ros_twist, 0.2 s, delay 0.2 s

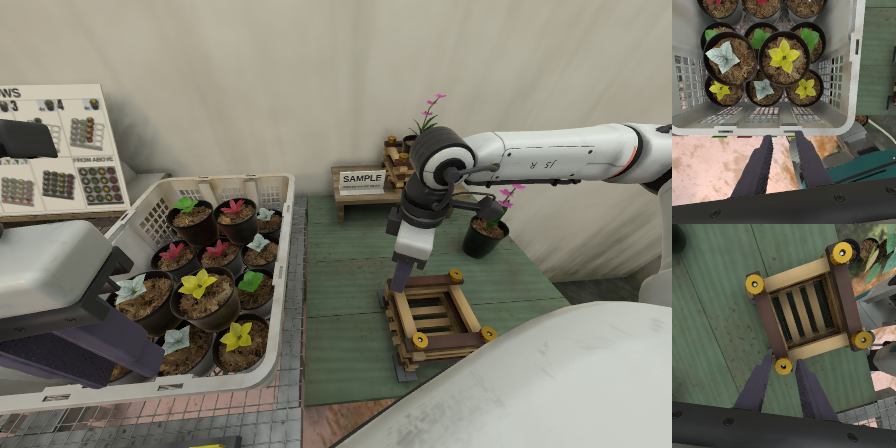R 316 -271 916, 0 -1 -100, -65 76 -1, 37. L 300 119 1049, 0 0 -100, -24 -97 0, 35. Base. Camera 144 -38 1304, 65 -33 -68, -45 -89 0

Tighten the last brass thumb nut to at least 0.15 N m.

right_twist: {linear: {x: 0.000, y: 0.000, z: 0.000}, angular: {x: 0.02, y: -0.01, z: -0.54}}
right_gripper: {position: 0.000}
left_twist: {linear: {x: 0.000, y: 0.000, z: 0.000}, angular: {x: 0.00, y: 0.00, z: 0.00}}
left_gripper: {position: 0.034}
cmd_vel: {linear: {x: 0.000, y: 0.000}, angular: {z: 0.00}}
